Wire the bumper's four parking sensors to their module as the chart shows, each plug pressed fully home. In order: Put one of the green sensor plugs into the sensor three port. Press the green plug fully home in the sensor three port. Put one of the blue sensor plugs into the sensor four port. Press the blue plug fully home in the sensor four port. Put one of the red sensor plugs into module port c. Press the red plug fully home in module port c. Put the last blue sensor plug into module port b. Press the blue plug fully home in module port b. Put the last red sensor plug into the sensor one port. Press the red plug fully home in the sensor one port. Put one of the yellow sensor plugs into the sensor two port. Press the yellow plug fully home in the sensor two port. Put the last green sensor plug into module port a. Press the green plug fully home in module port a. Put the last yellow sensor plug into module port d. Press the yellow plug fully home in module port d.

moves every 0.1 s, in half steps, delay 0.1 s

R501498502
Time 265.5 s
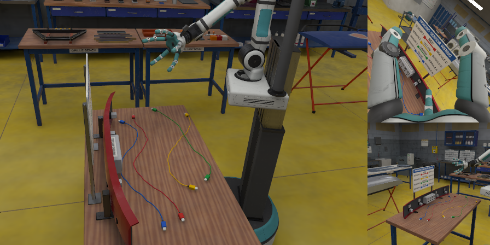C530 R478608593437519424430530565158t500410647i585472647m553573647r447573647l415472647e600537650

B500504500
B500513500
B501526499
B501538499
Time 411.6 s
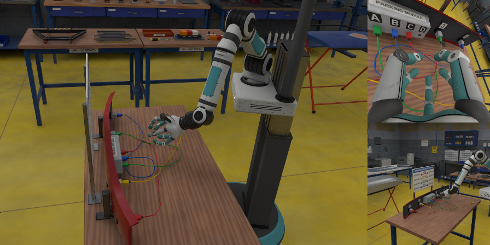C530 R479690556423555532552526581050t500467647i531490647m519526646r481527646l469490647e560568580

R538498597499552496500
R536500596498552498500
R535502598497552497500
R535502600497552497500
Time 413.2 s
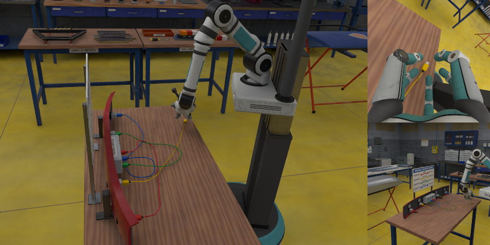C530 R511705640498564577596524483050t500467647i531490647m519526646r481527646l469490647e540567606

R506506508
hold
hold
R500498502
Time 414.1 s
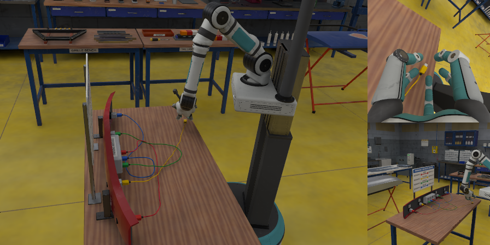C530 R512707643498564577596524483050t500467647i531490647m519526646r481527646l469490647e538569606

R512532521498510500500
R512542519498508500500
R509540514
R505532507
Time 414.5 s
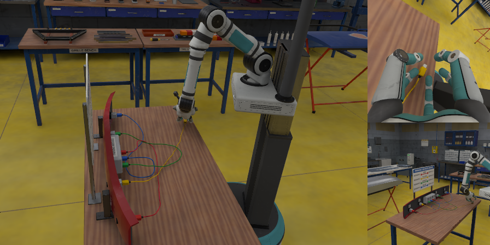C530 R514713646503564576594523477050t500467647i531490647m519526646r481527646l469490647e533574607

R503520503500500502500
R504510501t500502500i498501500m499499500r500499500l502500500
R502504500t500503499i497501499m498498499r501497499l504501499
R502504498t500507498i492503497m495494498r504493498l509503497
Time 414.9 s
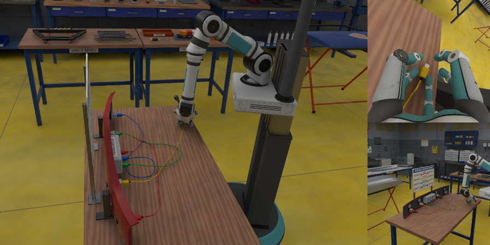C530 R515719647503564576594524476049t500467647i531490647m519526646r481527646l469490647e530578607

R500504498t500509497i488504495m493490496r507490496l512504495
R500504498t500508497i489504496m493491496r506491496l511504495
Rt500506498i492503497m495493497r505492497l509503497
Rt500504499i495502499m497496499l506504498
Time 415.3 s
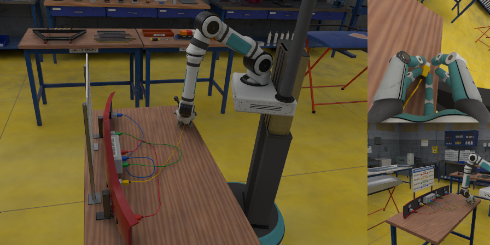C530 R515720646503564576594524476030t500476644i520493643m513518643r487520644l479491643e530579606

R502498500m498497499
Rt500499501i502499501m501501501r499497500l500504500
R502496502t500501500i500499500m501500500r500495498l502504498
R502494502i499500500m500499500r500494498l503505498
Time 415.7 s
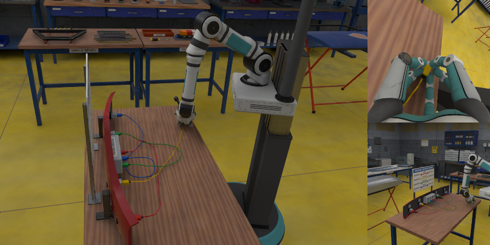C530 R515720646503564576594524476024t500479644i517495642m510515642r490519644l482491643e530579606

R502490502t500504499i496502499m498497499r502492497l506505497
R502486500
R504478501
R503470503i499500500l504506498
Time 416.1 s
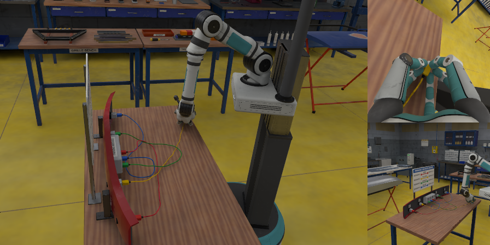C530 R515718646503564576594524476019t500483643i514496641m509512641r491518643l484490643e531578606

R502462502
R502460502
R502462502
R503470503
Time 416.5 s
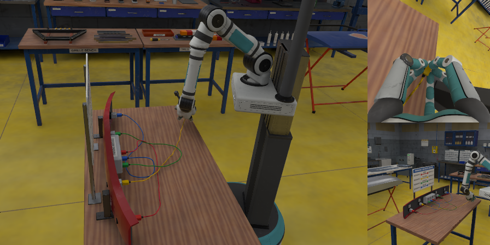C530 R515710646503565576594524476018t500483643i513496641m509512641r492518643l485490643e536570608

R502482500
hold
hold
hold
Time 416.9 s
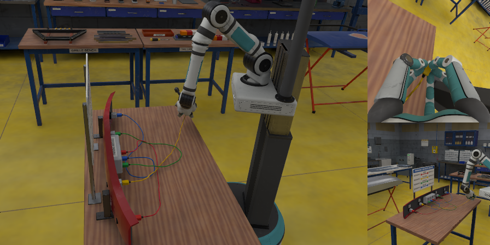C530 R515707646503565576594524476018t500483643i513496641m509512641r492518643l485490643e538568609

hold
hold
R498496498500496500500
R492494488500488500500
R484488470500472500500
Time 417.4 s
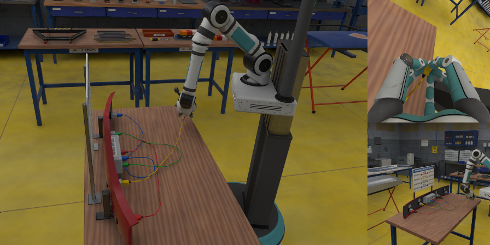C530 R514706646501564577595524478018t500483643i513496641m509512641r492518643l485490643e538568609

R476484452500460500500
R472484440500452500500
R469486436498450500500
R471488436498448500500
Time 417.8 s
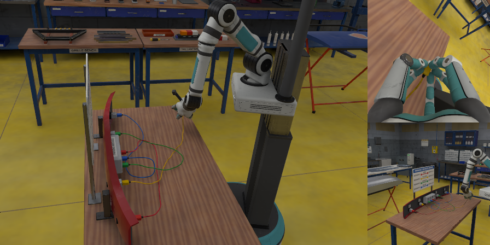C530 R508704634478564573597523508018t500483643i513496641m509512641r492518643l485490643e543565603

R470490434498448502500
R470490434500448502500
R470492434500448500500
R468492431498448500500
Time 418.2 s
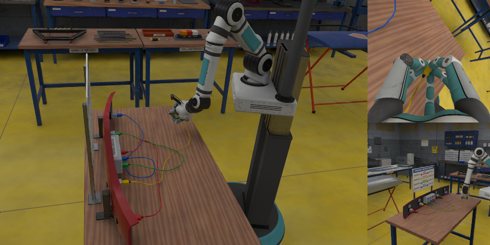C530 R500702619452565560587523544018t500483643i513496641m509512641r492518643l485490643e550563598

R466492431498448500500
R464494430498448500500
R463496430500450500500
R461498428500450500500
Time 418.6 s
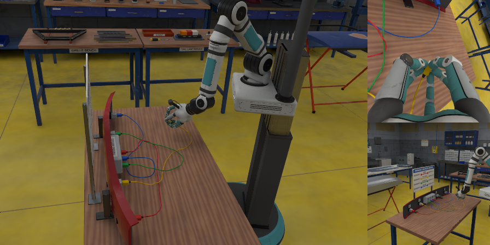C530 R492701603434565537564523573018t500483643i513496641m509512641r492518643l485490643e553561596

R457498427498450502500
R453500426498452500500
R451500425498452500500
R446502422498454500500
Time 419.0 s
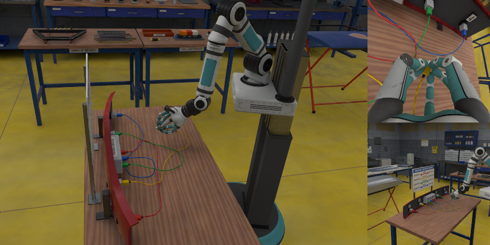C530 R480701583425565508530523593018t500483643i513496641m509512641r492518643l485490643e551562597

R440504421498458500500
R432508421498462500500
R425510424498468500500
R423512433500480500500
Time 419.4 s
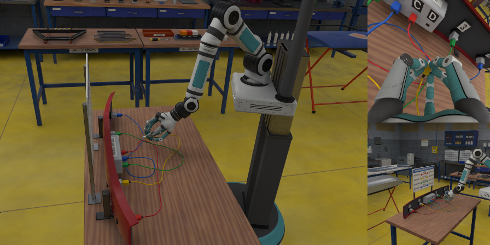C530 R468703567426566488505523597018t500483643i513496641m509512641r492518643l485490643e546566597

R428512447500490502500
R442512464
R457510480498498500500
R471504491
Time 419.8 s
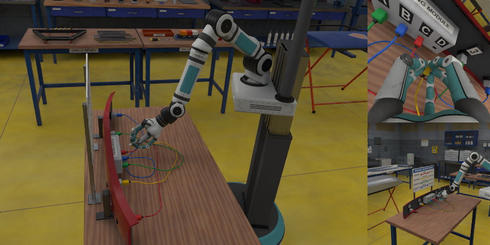C530 R454706557426566483498523597018t500483643i513496641m509512641r492518643l485490643e540574594

R482500498t500502500i498501500m499498500r501492498l505506498
R492500500
Rm498498500l505507498
Rt500502500i498501499r501491497l506507497
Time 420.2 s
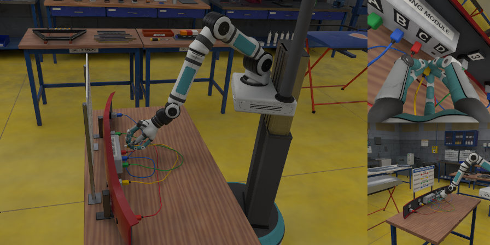C530 R450707555427566483498523597016t500485643i512496642m508511641r493518644l486490643e538577594

Ri498501499m498498500r501490497
Ri498501499m499498499
Rt500502499i497501499m499498499l506507497
Rm499498499r501490496
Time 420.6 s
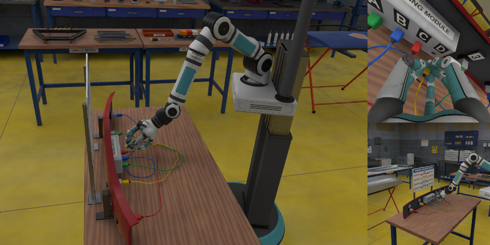C530 R450707555427566483498523597014t500486643i511496641m507510641r494518644l487490643e538577594

Rt500502499
Rr501489496l506508496
hold
Rr500490496
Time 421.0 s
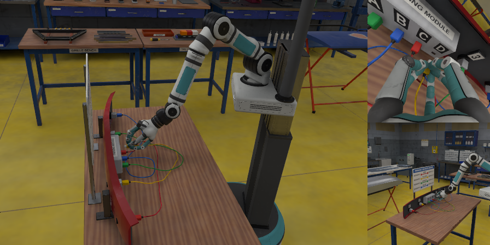C530 R450707555427566483498523597013t500486643i510496641m507510642r495517644l487490644e538577594

Rt500501500i499501500m499499500r500491497l505507497
Rm500499500r499491497
Rt500501500l504507497
Rm500499500
Ri499500500l504507498
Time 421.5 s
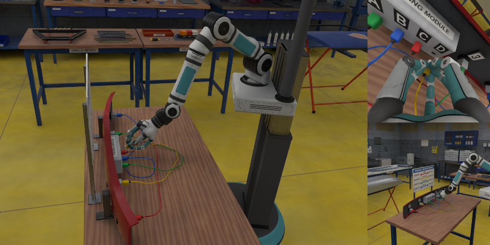C530 R450707555427566483498523597014t500486644i510496642m507510642r494518645l487490644e538577594

Rr499491497
Rt500501500
Rl505507497
hold
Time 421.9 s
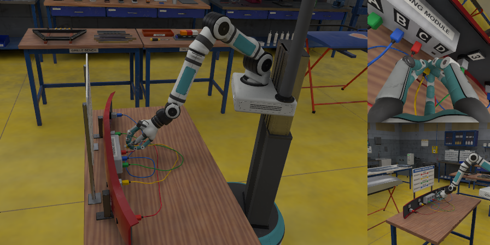C530 R450707555427566483498523597014t500486644i510496643m507510642r494518645l486490645e538577594

Rt500502499
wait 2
Ri499501500
R500498500
R496498499502500502500
R490498498502498502500
R486496499502496502500
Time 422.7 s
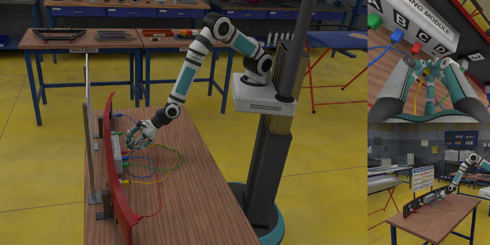C530 R449707555426565483498523597014t500486644i510496643m507510642r494518645l487490645e538577594

R484496498502496502500
R488498497502498502500
R490498498
R492496498
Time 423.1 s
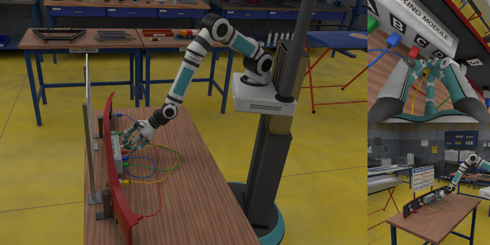C530 R446707554426565482495522598014t500486644i510496643m507510642r494518645l487490645e537579594

R494496501
R494498501
R494498501
R494496501
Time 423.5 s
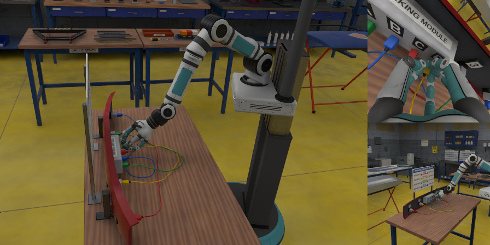C530 R444707554426565482495521598013t500486644i510496643m507510642r494518645l487490645e536579594

R494496501
hold
Rr500491497
hold
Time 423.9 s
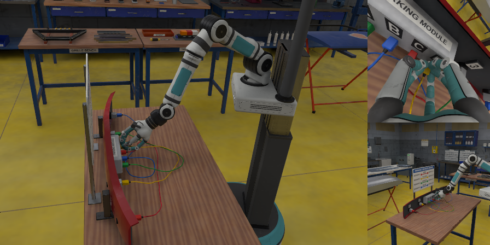C530 R444707554426565482495521598014t500486644i510496643m507510642r494518645l487490645e536580594

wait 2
R494500501496502509500
R491502502490502516500t500507496i491503494m495492495r505484492l513510492
R492500500t500515491i481506486m489484487r511476484l523514483
R492498500497500505500t500518488i477508481m486480482r513472479l527516478
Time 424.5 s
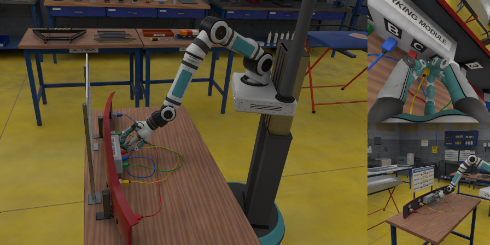C530 R443707554422560481495524597012t500487643i509497642m507509642r495517644l487490644e535581594

Rr512473479
Ri481506484m485480481l526517478
Ri482505485
Rr511473480
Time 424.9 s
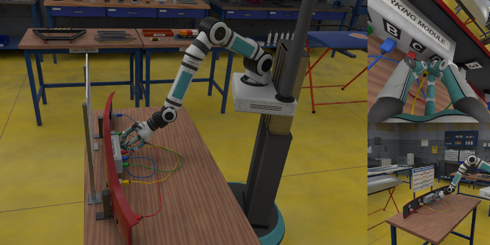C530 R443707554421559480495525597009t500490642i504499639m507509642r498515643l489490644e535582593

R496496501499500504500t500515490i483505486m485480482r511474480l526516479
R496494501497500512500t500507495i492502493m490488490r506481488l517513487
R496492501495500521500t500492501i509497502m501503499r495496498l499506497
R498486502492500527500t500481504i522492507m509514504r487508503l485501502
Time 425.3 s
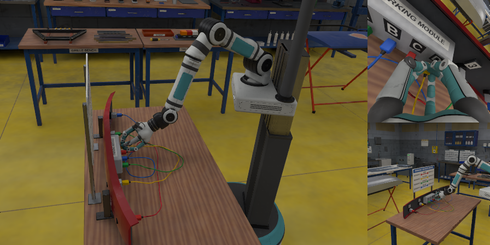C530 R443707554419555480493526596009t500489642i505498640m507509642r498516643l488490644e534583593

R500484502491500529500t500482504i522493507m510515504r486510503l483498503
R506484501494500527500r487510503l484499503
R510486502494498525500i511497503r491505501l488501502
R516492504496498518500i510497503r497500500l491502501
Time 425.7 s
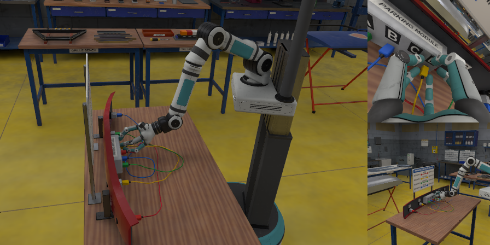C530 R443704554410537477488529595043t500471646i523492645m517523646r483526647l472489646e533587591

R521500507498500510500t500501501i503499502m500499501r501498500l498501501
R523504507t500504500i497501500m498497500r503496500l504501500
R523504507t500505500i495502500m497496500r503496500l507501500
R515504505t500505500i495502500m497496500r503496500l506501500
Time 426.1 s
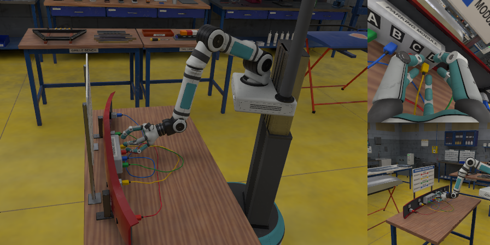C530 R446704555408531476486529594040t500473647i527491647m516522647r482524647l470491647e533589590

R508504502t500505500i495502500m497496500r503496500l506501500
R504504501t500505500i495502500m497496500r503496500l506502500
R502504500t500504500i495501500m497496500r503496500l506502500
R502502500i496501500r503496500l505502500
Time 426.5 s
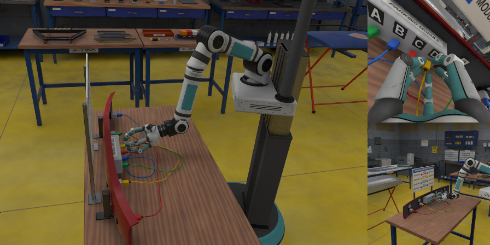C530 R448706555408531476486529594027t500480647i521494647m513517647r486519647l478493647e533590589

R502502502t500503499i495501498m497496498r503496498l505502498
R500500502t500501500i499500500m499499500r501499500l502501500
R494500501r501499500
R492498498
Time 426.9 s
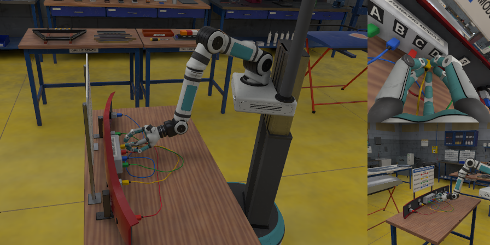C530 R447706555408531476485529594022t500481647i518494647m511515646r488516647l482495647e532591589

R490496498
R486492497l500499500
R480492498r501499500
R476492497
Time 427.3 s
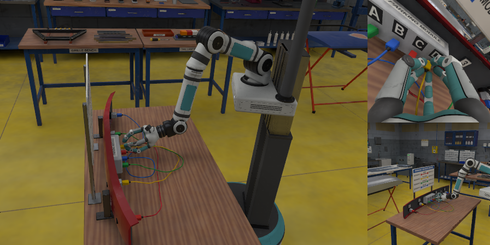C530 R446706554408532476486529595022t500481647i518494647m511515647r488516646l482494646e532591589

R473492494
R469490493
R465490492r502500501
hold
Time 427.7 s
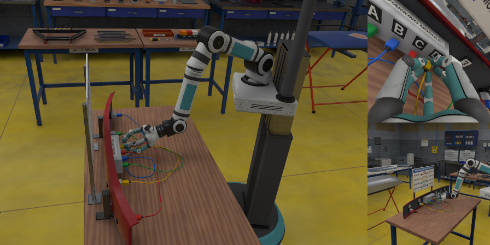C530 R446706554409533477486529595022t500481647i518494647m511515647r488516646l481494646e532590589

hold
hold
R479492495
R488492499r503500502l501500502
R498494502
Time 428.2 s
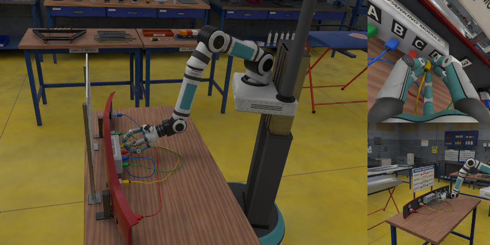C530 R446706554409533477486529595022t500481647i518494647m511515647r488515646l481494646e532590589

R507490504t500498500i502500500m501502500r502502501l499500501
R522470503500500498500t500494500i505499500m503505500r500506500l495499500
R539446501503500488500t500491500i508498500m505507500r496508500l491497500
R546428496503500486500t500490500i510497500m507509500r492509499l489497499
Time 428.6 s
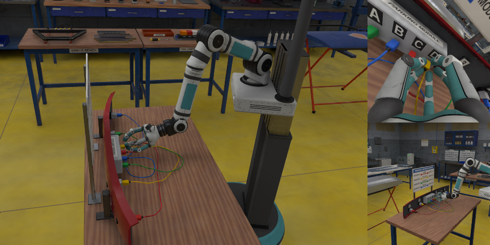C530 R448704555409533477486529595025t500479647i520494647m512517647r489517647l481494647e534587589

R544422494503500486500t500491500i509497500m506508500r493507499l491497499
R535420491503500486500
R528422492503500486500l497499500
R518442494503500488500
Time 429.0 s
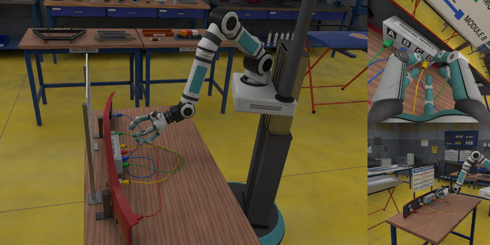C530 R457688553413543477489528595048t500468647i530491647m519526647r482526646l470490646e546569594

R507464495502500490500
R502484498r499500500
R500492500500500498500
R502498502
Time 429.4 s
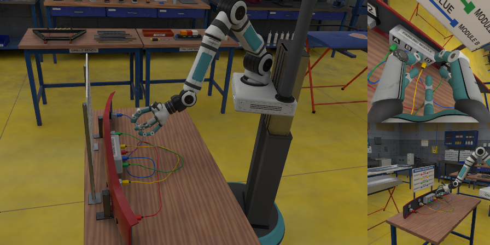C530 R459680552416549478491527596050t500467647i531490647m519527647r481526646l469490646e552561598

hold
hold
hold
hold
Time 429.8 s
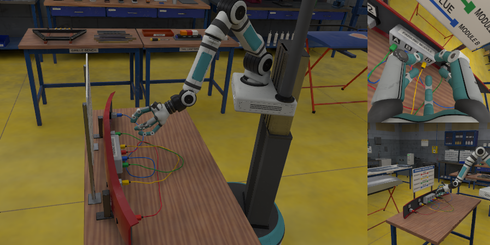C530 R459680552416550478491527596050t500467647i531490647m519527647r481526646l469490646e552561598

hold
hold
hold
hold
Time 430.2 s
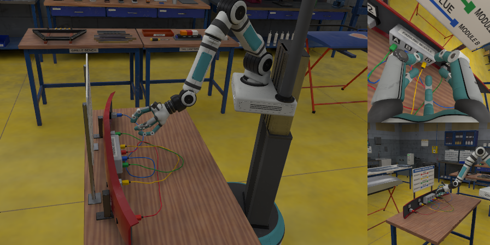C530 R459680552416550478491527596050t500467647i531490647m519527647r481526646l469490646e552561598

done
